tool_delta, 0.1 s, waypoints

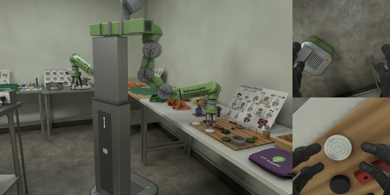R 426 482 1339, 0 100 0, 22 0 98, 61, tips 18 -38 139, 18 38 139, -18 38 139, -18 -38 139. L -627 328 1905, 0 100 0, 7 0 100, 126, tips 18 74 147, 18 -74 147, -18 -74 147, -18 74 147. Base. Camera 530, 0 22 98, 100 -1 0

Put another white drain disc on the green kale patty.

R501495510501499502500t500501500i500500500m500500500r500500500 L500501500500500500500 B500500500
